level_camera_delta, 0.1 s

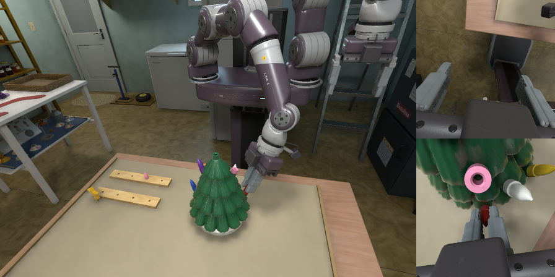R 85 467 433, -38 91 -14, -35 0 94, 13. L 360 229 526, -1 100 0, -95 -1 30, 94. Base. Camera 1404, -4 56 83, 100 7 0

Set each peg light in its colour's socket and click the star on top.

R499502500500501500517 L500500500 B500500500
